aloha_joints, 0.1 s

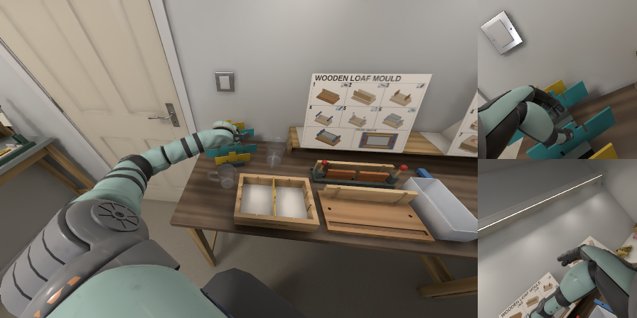R joints -4 65 45 117 -90 44 -125, 412 -410 486, 51 86 1, 85 -50 18, 81, tips 13 -10 103, 18 89 104, 3 90 105. L joints 33 59 -29 98 42 -76 107, 585 384 136, 39 -11 -92, -73 -65 -23, 28, tips 12 -18 105, 20 -60 106, 5 -59 106. Torso joints 319. Base. Head 33 42. Camera 91 45 592, 59 41 -70, 54 -84 -3
[0.576, 1.035, -0.502, 1.711, 0.734, -1.335, 1.868, 0.35, 0.012, -0.018, 0.105, 0.020, -0.060, 0.106, 0.005, -0.059, 0.106, -0.078, 1.131, 0.786, 2.039, -1.562, 0.764, -2.190, 1.00, 0.013, -0.010, 0.103, 0.018, 0.089, 0.104, 0.003, 0.090, 0.105, 0.319, 0.000, 0.000, 0.000, 0.576, 0.725]

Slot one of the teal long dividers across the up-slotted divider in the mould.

[0.589, 1.014, -0.491, 1.673, 0.738, -1.367, 1.907, 0.36, 0.012, -0.018, 0.105, 0.020, -0.060, 0.106, 0.005, -0.059, 0.105, -0.079, 1.130, 0.785, 2.039, -1.562, 0.763, -2.191, 1.00, 0.013, -0.010, 0.103, 0.018, 0.089, 0.104, 0.003, 0.090, 0.105, 0.319, 0.000, 0.000, 0.000, 0.575, 0.725]
